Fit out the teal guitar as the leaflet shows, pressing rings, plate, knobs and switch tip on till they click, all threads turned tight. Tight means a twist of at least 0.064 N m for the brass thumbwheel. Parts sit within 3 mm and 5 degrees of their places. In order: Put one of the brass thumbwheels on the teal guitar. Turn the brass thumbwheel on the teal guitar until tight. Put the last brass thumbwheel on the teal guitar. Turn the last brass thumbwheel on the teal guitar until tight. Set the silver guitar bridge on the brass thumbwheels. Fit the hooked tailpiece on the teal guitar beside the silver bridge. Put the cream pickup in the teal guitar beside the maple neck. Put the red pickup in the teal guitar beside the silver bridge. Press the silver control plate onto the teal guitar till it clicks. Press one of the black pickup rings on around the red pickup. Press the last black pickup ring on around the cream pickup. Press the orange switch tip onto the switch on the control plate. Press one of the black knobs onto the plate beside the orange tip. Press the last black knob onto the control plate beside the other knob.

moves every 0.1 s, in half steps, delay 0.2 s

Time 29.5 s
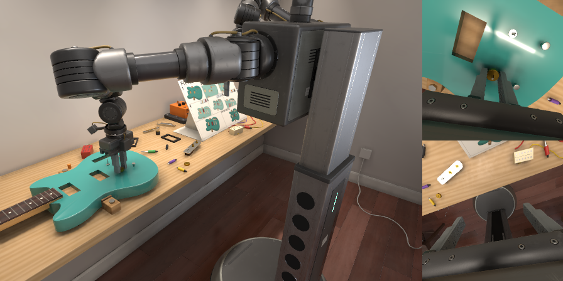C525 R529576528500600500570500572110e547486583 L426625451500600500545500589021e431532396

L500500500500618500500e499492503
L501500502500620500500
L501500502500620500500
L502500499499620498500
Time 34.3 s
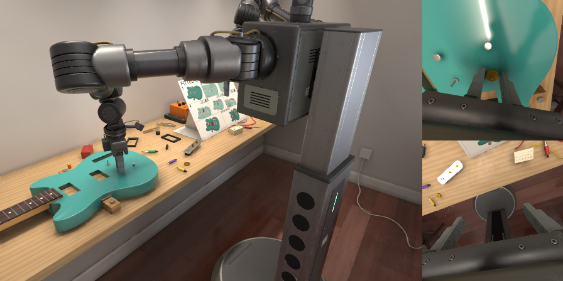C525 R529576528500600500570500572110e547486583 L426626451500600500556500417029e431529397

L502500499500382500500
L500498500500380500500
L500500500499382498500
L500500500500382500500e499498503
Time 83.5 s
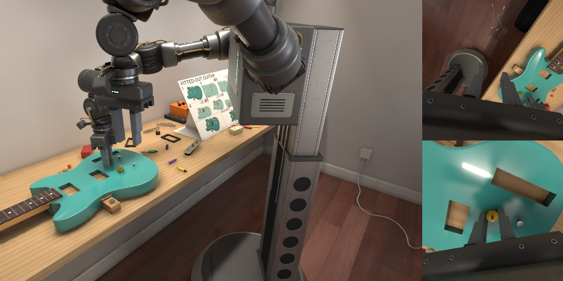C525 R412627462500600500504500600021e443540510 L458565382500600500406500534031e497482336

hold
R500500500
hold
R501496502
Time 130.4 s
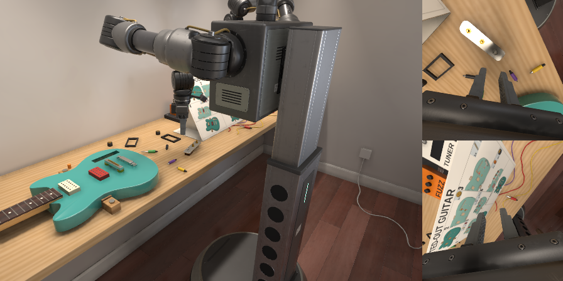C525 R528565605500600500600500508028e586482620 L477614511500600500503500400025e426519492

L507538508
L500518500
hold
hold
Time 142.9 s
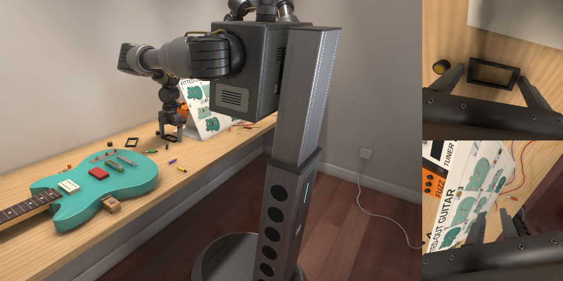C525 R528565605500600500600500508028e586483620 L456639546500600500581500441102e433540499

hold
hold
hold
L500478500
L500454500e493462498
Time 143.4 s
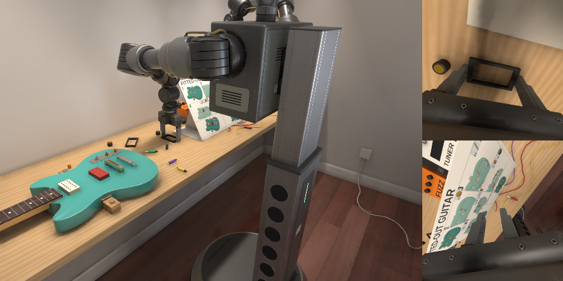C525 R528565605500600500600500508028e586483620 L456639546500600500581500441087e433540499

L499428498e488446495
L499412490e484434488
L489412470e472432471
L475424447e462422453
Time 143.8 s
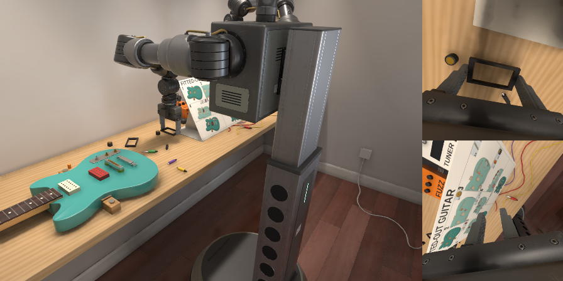C525 R528565605500600500600500508028e586483620 L456627546500600500581501441087e431533498

L465456421e452444433
L458478406e448470420
L454496401e448488414
L455500403
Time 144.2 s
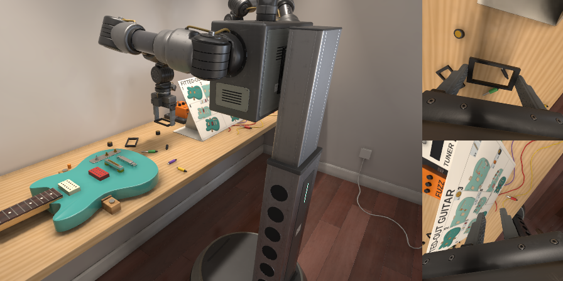C525 R528565605500600499600500508028e586483621 L450614533499600500581501441087e424519489

L457500402
L457500402
L457500402
L457500402500502500500e473492395
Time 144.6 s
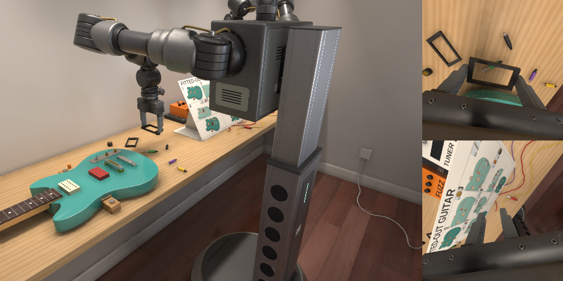C525 R528565605500600500600500508028e586482621 L440614512500600500581500441087e413517469

L457500402
L455500403
L457500402
L457500402
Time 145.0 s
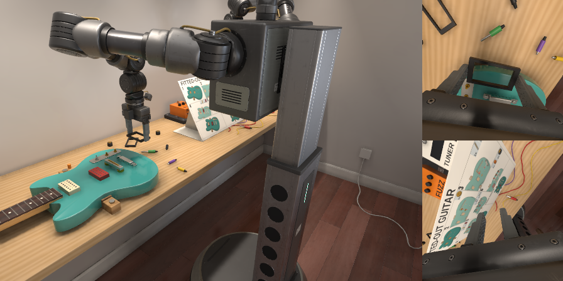C525 R528565605500600500600500508028e586482621 L431614491500600501580501440087e407516446

L457500402
L457500402
L455500403
L456500405
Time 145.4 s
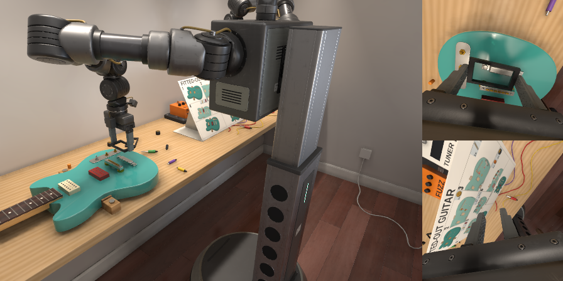C525 R528565605500600500600500508028e586482621 L421614470500600501580500440087e407517421

L458506406
L464516417
L477528446
L488534476
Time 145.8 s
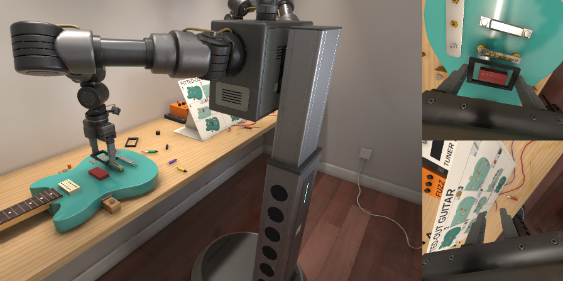C525 R528565604500600500600500508028e586482621 L412615450500600501580500440087e413520397

L496524495
L500508500
hold
hold
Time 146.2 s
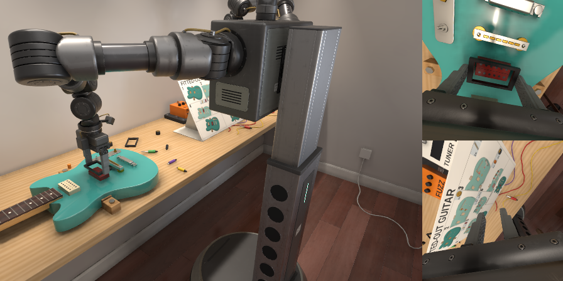C525 R528565605500600500600500508028e586482621 L410620445500600500580500440087e415523391

hold
hold
L501510502
L500520500
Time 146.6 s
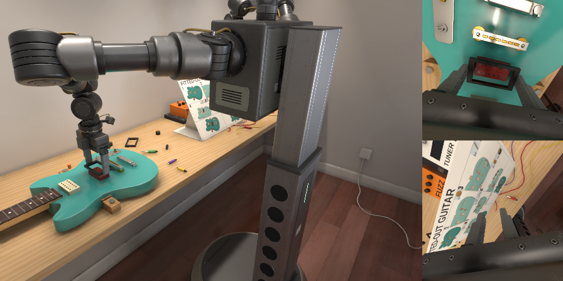C525 R528565604500600500600500508028e586482621 L410620444500600500580500440087e416523391

L500524500
L500522500
L500518500
L500514500
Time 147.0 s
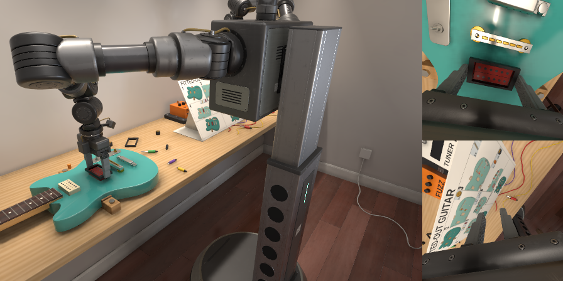C525 R528565604500600500600500508028e586482621 L410624445500600500580500440087e415525392

L500508500
hold
hold
hold
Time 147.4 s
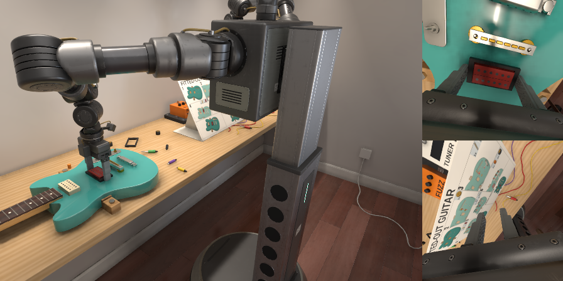C525 R528565605500600500600500508028e586482621 L410626445500600500580500440087e415526392

L500510500
L500518500
L500524500
L500528500499500498500
L500530500
hold
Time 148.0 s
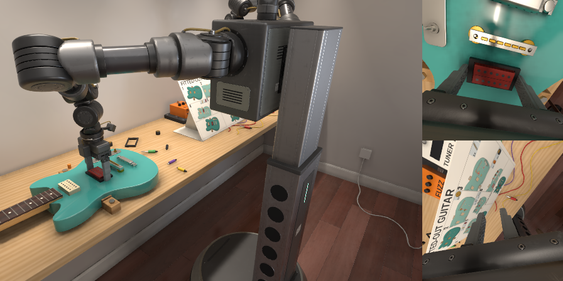C525 R528565605499600500600501508028e586482621 L410627445499600500580500440087e415527393

hold
L502520499
L501510497
L502502499
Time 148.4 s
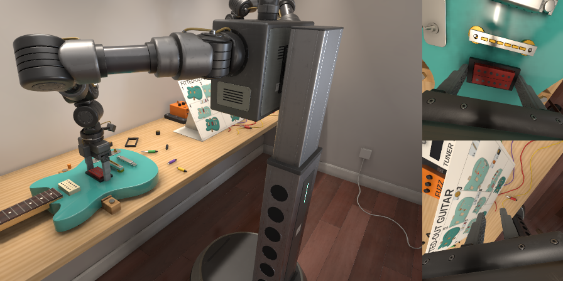C525 R529565605499600500600501509028e586482621 L410627445499600500580500440087e414527393

L500498500
L500496500
hold
hold
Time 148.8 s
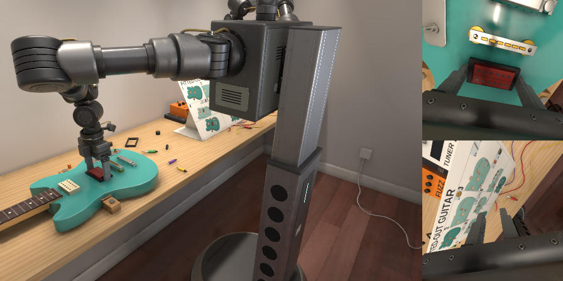C525 R528565605500600500600500508028e586482621 L410627445500600500580500440087e415527393

L500496500500500500511
hold
hold
hold
L502496499
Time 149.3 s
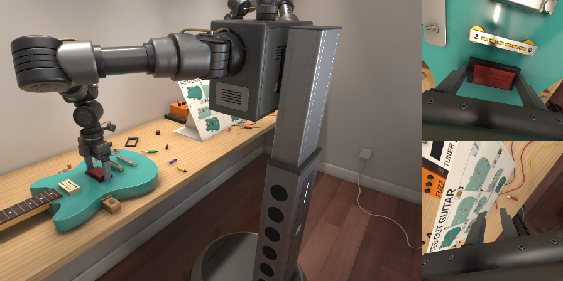C525 R528565605500600500600500508028e586482621 L409627445499600500580500440096e415527393

L501478502
L500458506499502498504
L501440531500510500500
L504436560500518500500
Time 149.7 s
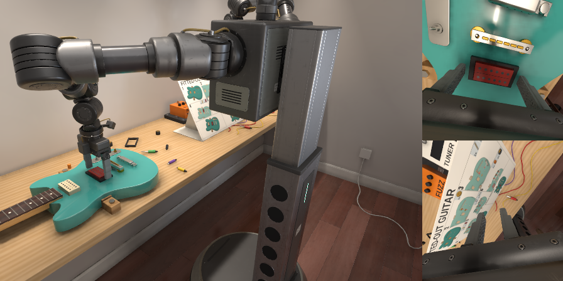C525 R528565604500600500600500508028e586482621 L410623445500600500580500440102e415526392

L505458589500524500500e469470583
L502486606499528498500e465478608
L501500611499530498500
L503502610500530500500
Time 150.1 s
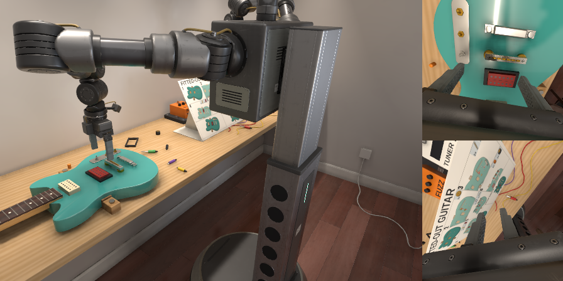C525 R528565604500600500600500508028e586482621 L410613459500600500571500429102e411520401

L506504611501530502500
L506502613502532499500
L506502611502532499500e501496609
L504502612500530500500e507492611
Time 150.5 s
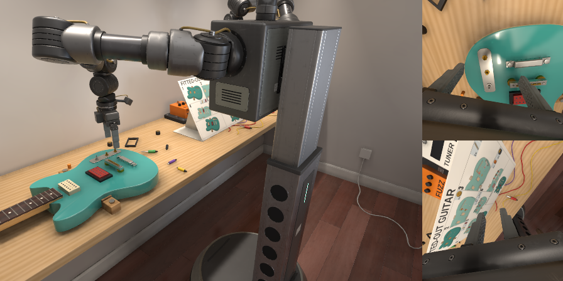C525 R528565604500600500600500508028e586482621 L411613483500600499553500415102e406518426

L503502610501530502500
L504500612503532501500
L505504610500530500500
L504510608500528500500
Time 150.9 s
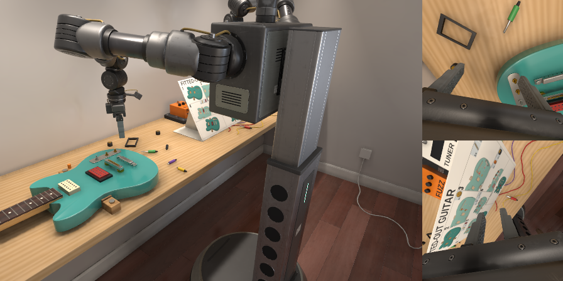C525 R528565605500600500600500508028e586483620 L412614508500600500532500405102e408518451

L504534593501526502500
L501558571501520502500
L499562538502512499500
L497552511
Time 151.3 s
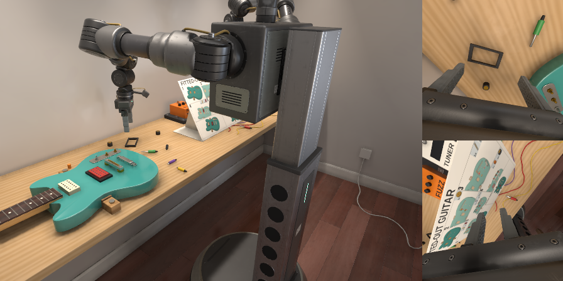C525 R528565605500600500600500508028e586483620 L413619529500600499512499401102e414521473

L497530499
L501510497
hold
hold
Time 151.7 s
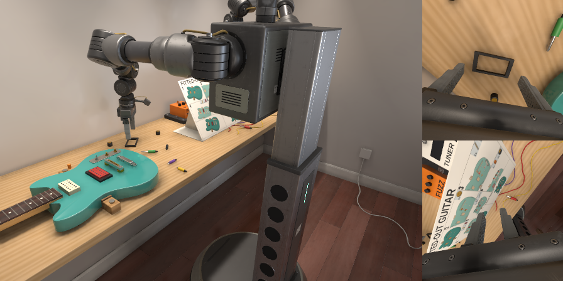C525 R527565604500600500600500508028e586483620 L413628533501600500508500400102e417529479

L500516500
L500532500501498502500
L500538500e506520513
L500538500
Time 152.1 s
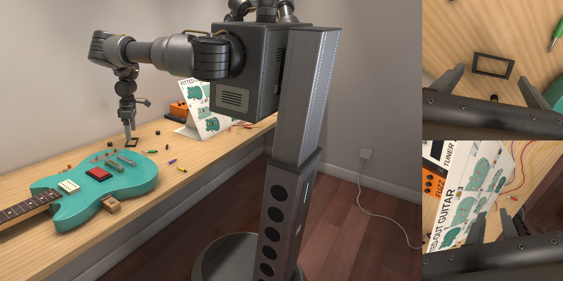C525 R528565605500600500600500508028e586483620 L413630533500600500508500400102e417530479

L500532500
L501530497
L500514500
L500506500
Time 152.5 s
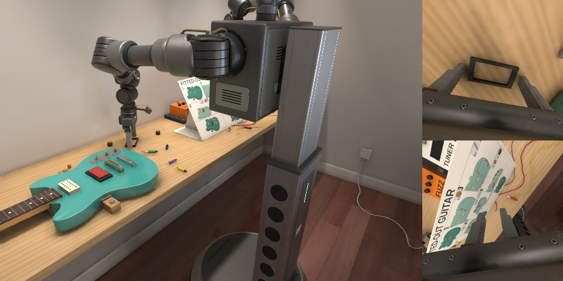C525 R528565605500600500600500508028e586482621 L413637533500600500509500400102e419535481

hold
L500500500500500500476
hold
hold
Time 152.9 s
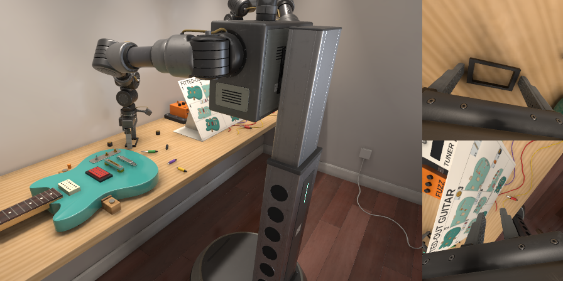C525 R528565605500600500600500508028e586482621 L413639533500600500509500400102e419536481

hold
hold
hold
L500476500
L499448498
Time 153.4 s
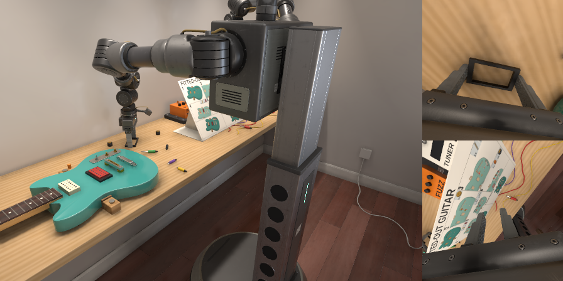C525 R528565605500600500600500508028e586482621 L413639533500600500509500400087e419536481

L500420494
L500404485500498500500
L493408458497490499500
L487430426497484499500
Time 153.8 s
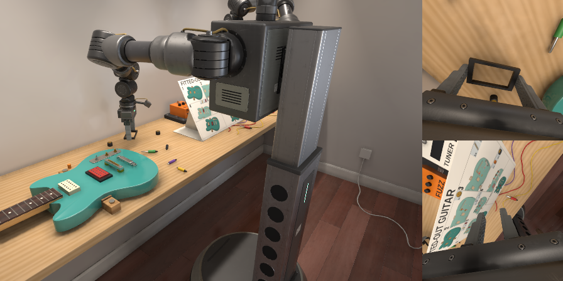C525 R528565605500600500600500508028e586482621 L413626532499600501509501400087e417529479

L482462403499478498500e466466406
L480486389499476498500
L481498385500476500500
L481500386500474500500
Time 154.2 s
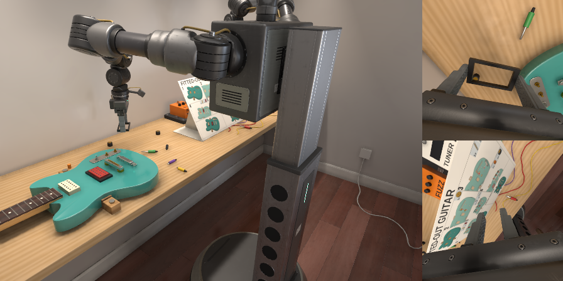C525 R528565605500600499600500508028e586483620 L410614516500600500522500402087e411518464

L481500386500474500500
L481500386499476498500
L482500388499476498500e502498393
L481500386498474501500e509496395
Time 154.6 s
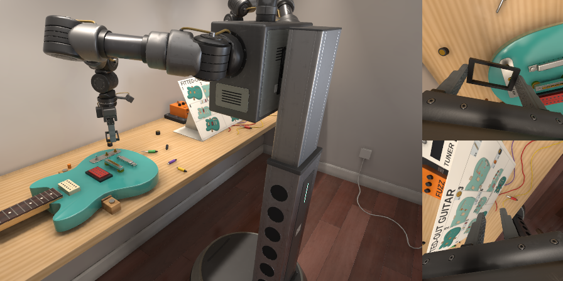C525 R528565605500600500600500508028e586483620 L406614491499600500540501408087e406518439

L481500386498474501500e515500393
L480500389500476500500e522508397
L480502389500476500500e528504397
L481502386498476501500
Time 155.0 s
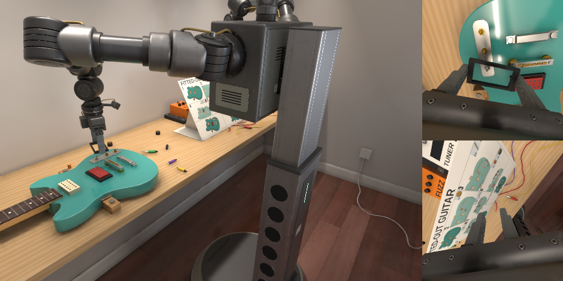C525 R528564605500600500600500508028e586483620 L402613467500600500557500418087e408518415

L482498388498476501500
L482500388500474500500
L481504393500476500500
L483512400500478500500
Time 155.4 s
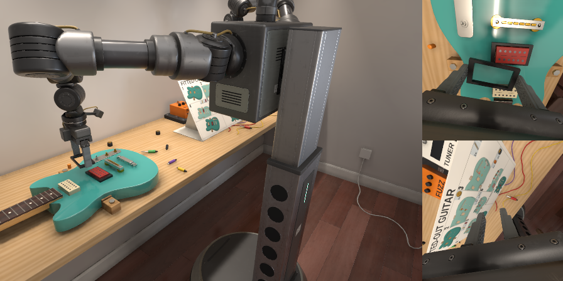C525 R528565605500600500600500508028e586483620 L397614442500600500571500429087e415520393

L489528432498486501500
L494538468498494501500
L498526492
hold
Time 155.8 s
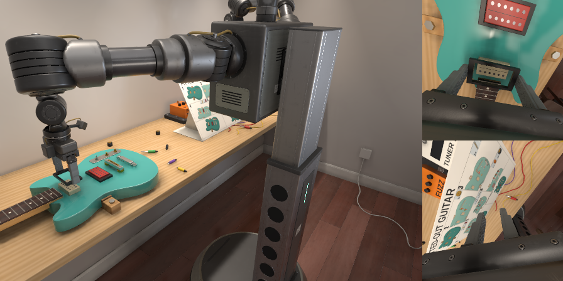C525 R528564604500600500600500508028e586483620 L395618424500600500580500439087e423524378

hold
L500498500500498500500
L500500500
hold
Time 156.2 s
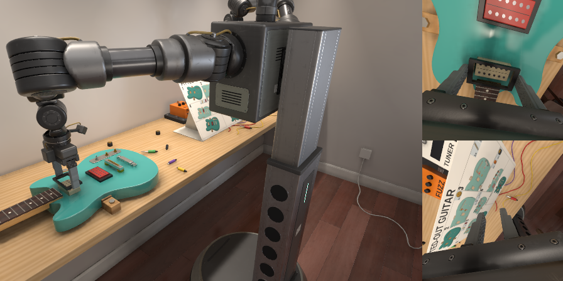C525 R528565605500600500600500508028e586483620 L394620424500600500580500440087e423525378

L501502502
L501510502
L503518501
L503522501
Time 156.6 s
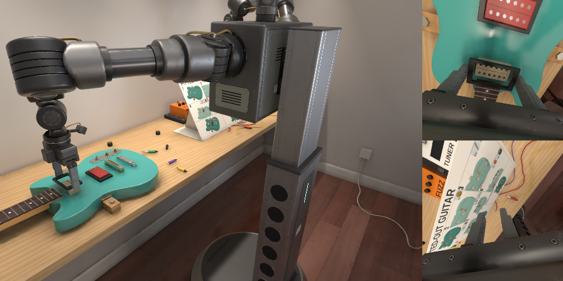C525 R528565605500600500600500508028e586483620 L394621424500600500580500440087e423525378

L500522500
L500520500
L500516500
hold
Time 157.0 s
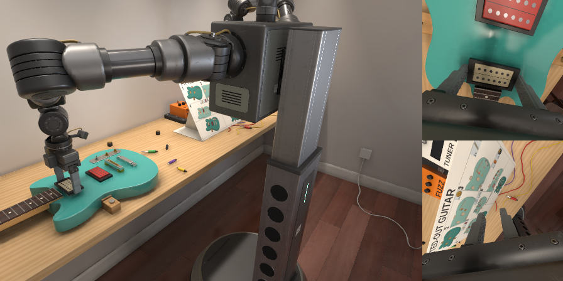C525 R528565604500600500600500508028e586483620 L394625424500600499580500440087e422527380

hold
hold
L501510502
L501518502
L500524500
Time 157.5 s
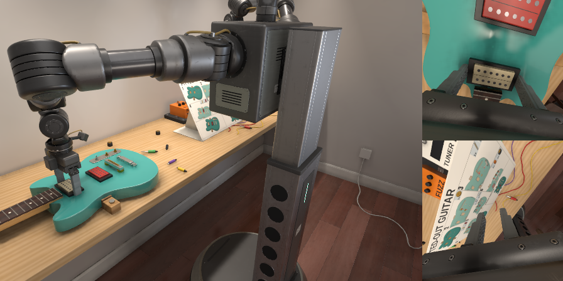C525 R528565605500600500600500508028e586483620 L394627424500600500580500440087e422527380

L500530500
L500532500
hold
hold
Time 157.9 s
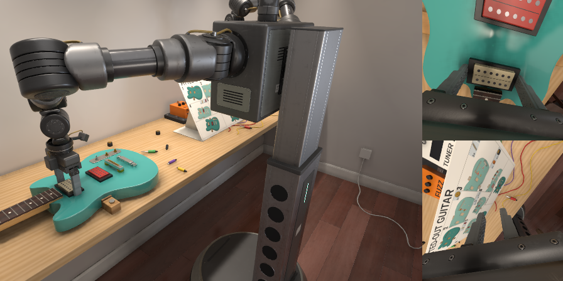C525 R529565605499600500600501509028e586483620 L394627424499600499580500440087e422527380

hold
L501520502
L501510502
L501502502
L501498502
